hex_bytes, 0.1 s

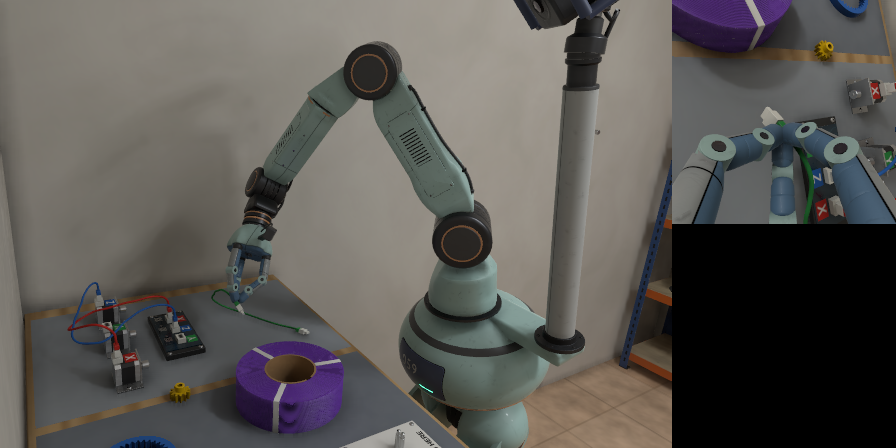R -172 446 937, -13 75 -65, -99 -11 7, 0, tips 0 -8 146, 6 2 148, -6 2 148. Base. Camera 552, 2 29 96, 100 -6 0

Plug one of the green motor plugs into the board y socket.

81385C81876C7E1701FFF800800800800800800800800800800800800
